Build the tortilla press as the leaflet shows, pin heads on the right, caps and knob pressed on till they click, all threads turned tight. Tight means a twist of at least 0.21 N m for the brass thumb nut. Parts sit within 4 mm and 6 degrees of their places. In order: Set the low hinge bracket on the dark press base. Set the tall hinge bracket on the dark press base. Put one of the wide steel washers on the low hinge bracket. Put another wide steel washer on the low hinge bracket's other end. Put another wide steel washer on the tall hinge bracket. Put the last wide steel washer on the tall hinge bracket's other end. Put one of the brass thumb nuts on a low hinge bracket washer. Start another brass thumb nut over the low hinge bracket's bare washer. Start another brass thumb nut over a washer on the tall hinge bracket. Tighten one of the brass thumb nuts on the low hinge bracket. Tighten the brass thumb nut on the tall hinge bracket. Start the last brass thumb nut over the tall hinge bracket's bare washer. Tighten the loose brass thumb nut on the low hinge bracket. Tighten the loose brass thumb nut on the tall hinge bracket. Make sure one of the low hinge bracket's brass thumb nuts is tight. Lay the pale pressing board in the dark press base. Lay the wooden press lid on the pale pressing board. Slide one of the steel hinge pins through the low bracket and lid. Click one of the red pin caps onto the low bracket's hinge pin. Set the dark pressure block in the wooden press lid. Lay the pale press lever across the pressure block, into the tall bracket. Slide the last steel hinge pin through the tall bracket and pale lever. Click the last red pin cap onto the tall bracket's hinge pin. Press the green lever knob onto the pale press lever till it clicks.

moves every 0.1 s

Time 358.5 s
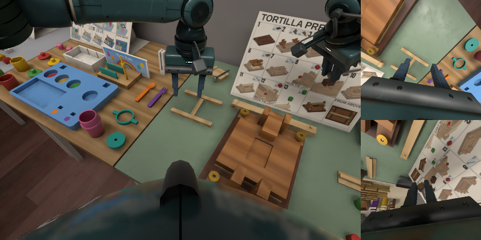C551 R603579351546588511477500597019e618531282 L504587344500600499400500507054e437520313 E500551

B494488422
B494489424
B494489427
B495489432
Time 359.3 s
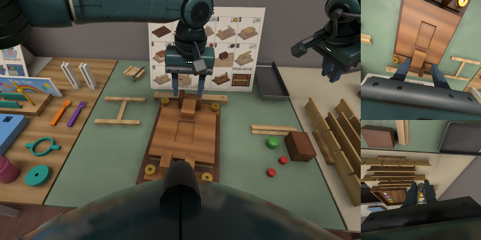C551 R603578351546588511477500597019e618531282 L504587344500600499400500507054e437520313 E500551

B498495468
B499496478
B499498488
hold
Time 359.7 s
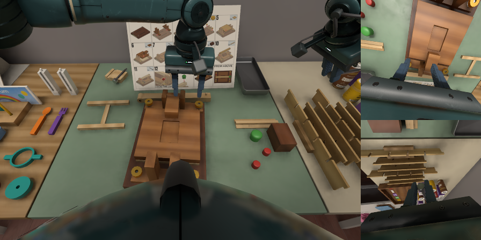C551 R603579351545588511477500597019e618531282 L504587344500600499400500507054e437520313 E500551

hold
hold
R500500500
hold
hold
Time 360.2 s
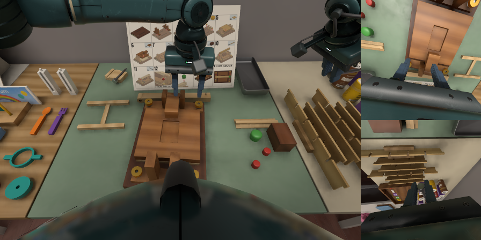C551 R603578351546588511477500597019e618531282 L504587344500600499400500507054e437520313 E500551

L508504497501504497484
L519509493503509494500
L533516488506516491500
L545522483509522488500e510515503
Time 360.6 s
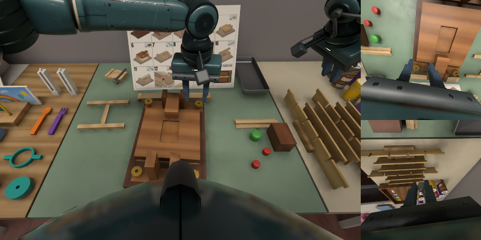C551 R603578351546588511477500597019e619531282 L513591341508600503403508521038e438524314 E500551

L551525480511525486500e514516503
L553525480513526486500e516517502
L554525480515525486500e519517501
L554525480517525487500
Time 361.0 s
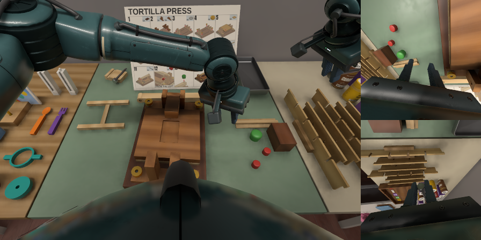C551 R603578351546588511477500597019e619531282 L536602332532594514421518559038e446531315 E500551

L554524480518524488500
L553524479519523488500
L548521482519520490500
L540517485517516492500
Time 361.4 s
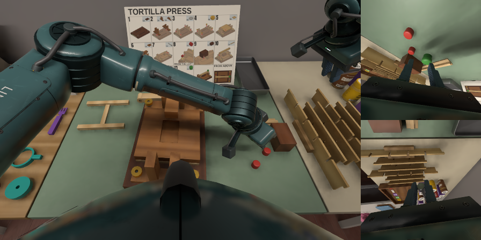C551 R603578351546588511477500597019e618531282 L556611323551583522446511583038e459540313 E500551

L529512489512511494500
L517507494508506496500
L507503497504503498500
L502501500
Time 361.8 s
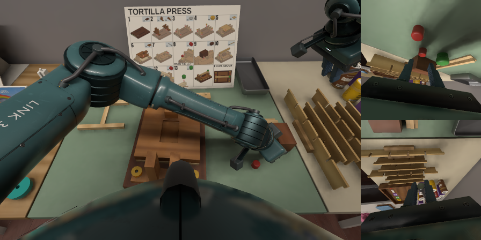C551 R603578351546588511477500597019e618531282 L567616319561575527460500592038e465545311 E500551

hold
hold
hold
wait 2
L499509499
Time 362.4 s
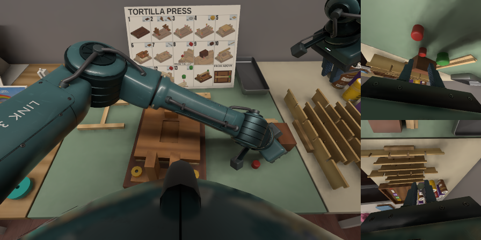C551 R603578351546588511477500597019e619531282 L567616319561574527460500592038e465545311 E500551

L499518499
L500520499
L500516499
L500509499
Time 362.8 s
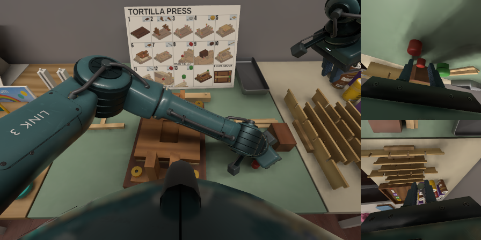C551 R603578351546588511477500597019e618531282 L567624319561575527460500592038e466551310 E500551

hold
hold
L500500501501500500462
hold
L500500500500500500500
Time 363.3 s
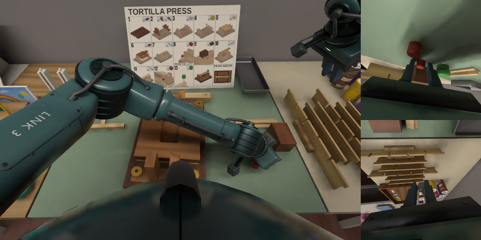C551 R603578351546588511477500597019e619531282 L567624319561574527460500592031e466552310 E500551

hold
hold
hold
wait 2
R494502501503507503500 L499489500497498499500
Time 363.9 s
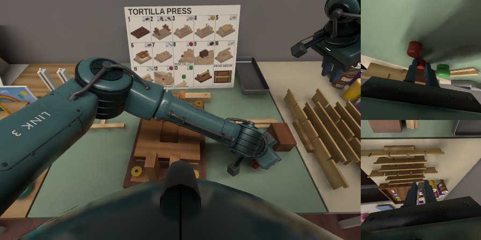C551 R603578351546588511477500597019e619531282 L567624319561574527460500592021e466552310 E500551

R487505501507516507500 L497477501493494497500
R480509502511525511500 L489468504486487494500
R474511502514533514500 L478462510479480491500
R471512503513537515500 L464466516474476489500
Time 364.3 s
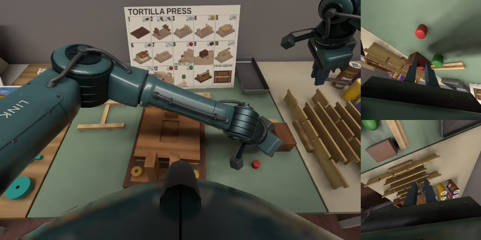C551 R597582352537592510507486599019e617533284 L563613320562574524447517583021e456547314 E500551

R470512503511538516500 L452473521471474489500
R471512503510538516500 L446481524470473489500
R472512502509539515500 L444487525469472490500
R471512502506540515500 L443490525468473491500
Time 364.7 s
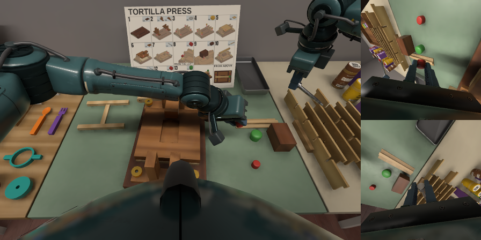C551 R582588353518598509570480568019e615538287 L539601331566573517426559533021e429547314 E500551

R471512503504540515500e494506507 L442490525468473491500
R471511503502540515500e495506505 L442490525468473492500
R471511502501540515500e495509505 L443489525467474493500
R472512502499540514500e494509506 L444489525467474494500
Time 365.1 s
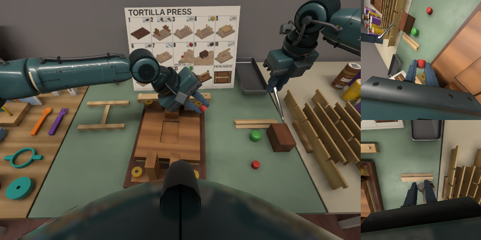C551 R569593355500600508599499513019e613542290 L514596343570571509434569469021e408549307 E500551

R471511503497540514500 L444489525467474495500
R470510503495540514500 L443490525467474496500
R471511502494540514500 L444492524467475496500e482498488
R472511502492540514500 L448500523468476497500e488497492
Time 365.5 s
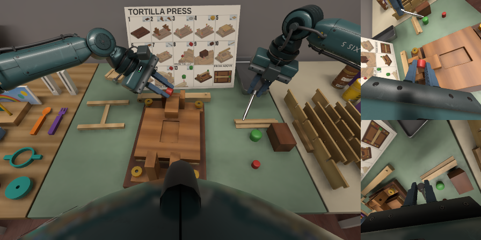C551 R556598356483598506586518453019e610546292 L489592354573569502462542418021e396549300 E500551

R472510502490540514500 L455509521471479498500
R471510503488539514500 L468521514475482499500
R471510503486538513500 L481527508479485500500
R472511502485537513500 L496522503487490501500
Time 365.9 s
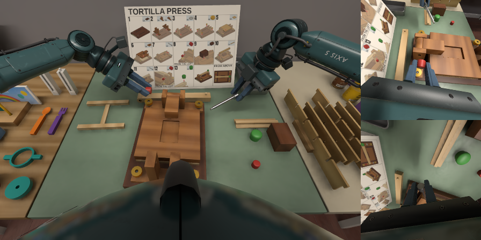C551 R543603357466594504539518410019e606551295 L473599361574567496489506401021e396552299 E500551

R474511502484535512500 L506512501494495500500
R479510502486528510500 L506505500
R485509501490520507500 L502501500
R487506501495510504500
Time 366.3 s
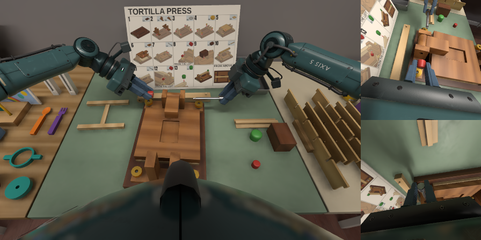C551 R534607358454589503495502400019e603556296 L475603362575566495493500400021e397554300 E500551

R488502501
R492499500
R497499500500500500500
hold
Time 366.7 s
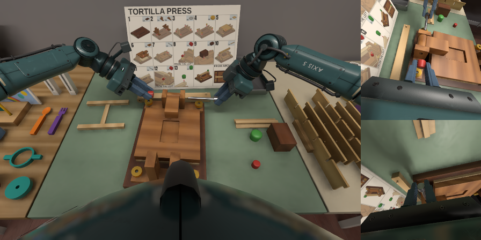C551 R530608358453588503493500400019e601557297 L475602362575566495493500400021e397554300 E500551

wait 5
R499500500
R497500500
R496500500
R495499500
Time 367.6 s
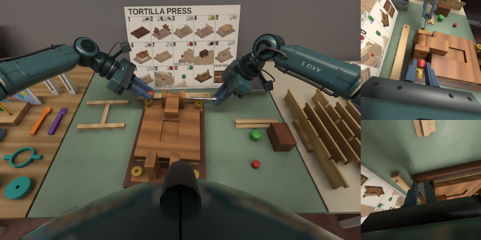C551 R529608358453588503493500400019e601557298 L475602362575566495493500400021e397554300 E500551

R494499501
R494500501
R493500500
R492500500
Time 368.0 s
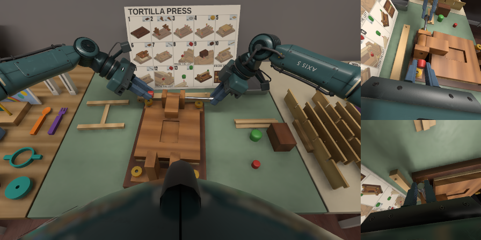C551 R526608359453588503493500400019e599557299 L475602362575566495493500400021e397554300 E500551

R493500500
hold
R499499500500500500500
hold
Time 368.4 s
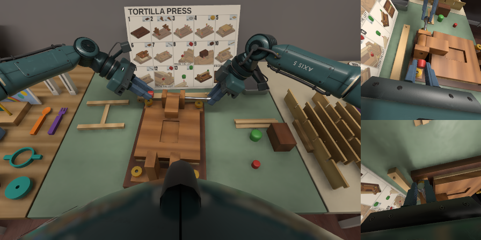C551 R525608359453588503493500400019e598557299 L475602362575566495493500400021e397554300 E500551

hold
R497500500
R495500500
R494500500
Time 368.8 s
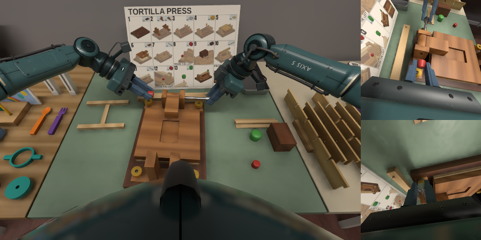C551 R523608359453588503493500400019e597557300 L475602362575566495493500400021e397554300 E500551

R494500500
R493500500
R493500500
hold
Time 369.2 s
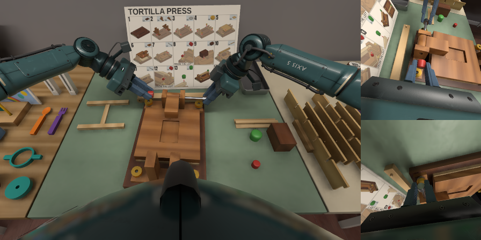C551 R521608359453588503493500400019e595557301 L475602362575566495493500400021e397554300 E500551

hold
R501499499 L500500500
R504499499
R504499499
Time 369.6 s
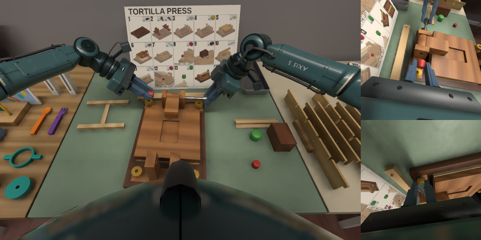C551 R522608359453588504493500400019e596557301 L475602362575566495493500400021e397554300 E500551

R501499499
R497500499
R494500500
hold
